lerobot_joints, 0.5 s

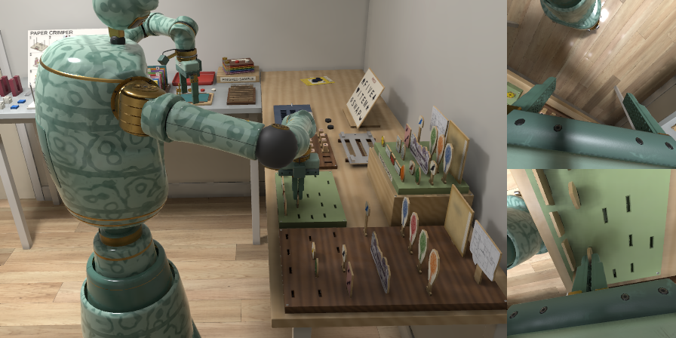R joints 87 49 -97 104 -129 92 -36, 472 -245 39, 0 -1 -100, 91 -42 0, 3. L joints 113 61 -90 141 -113 113 -137, 320 222 220, 0 0 -100, 0 100 0, 110. Torso joints 308. Base. Camera -122 -1271 748, 36 81 -47, 91 -42 -2
{"right_j1.pos": 86.9, "right_j2.pos": 49.4, "right_j3.pos": -96.9, "right_j4.pos": 103.7, "right_j5.pos": -128.8, "right_j6.pos": 92.0, "right_j7.pos": -36.3, "right_grip.pos": 3, "left_j1.pos": 112.8, "left_j2.pos": 61.0, "left_j3.pos": -90.3, "left_j4.pos": 141.1, "left_j5.pos": -113.0, "left_j6.pos": 112.7, "left_j7.pos": -136.5, "left_grip.pos": 100, "t1.pos": 307.5, "forward.pos": 0.0, "left.pos": 0.0, "turn_left.pos": 0.0}

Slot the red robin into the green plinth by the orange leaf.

{"right_j1.pos": 85.4, "right_j2.pos": 48.7, "right_j3.pos": -97.1, "right_j4.pos": 102.4, "right_j5.pos": -129.2, "right_j6.pos": 90.6, "right_j7.pos": -36.1, "right_grip.pos": 0, "left_j1.pos": 112.8, "left_j2.pos": 61.0, "left_j3.pos": -90.3, "left_j4.pos": 141.0, "left_j5.pos": -113.0, "left_j6.pos": 112.7, "left_j7.pos": -136.6, "left_grip.pos": 100, "t1.pos": 307.4, "forward.pos": -0.1, "left.pos": 0.0, "turn_left.pos": 0.0}
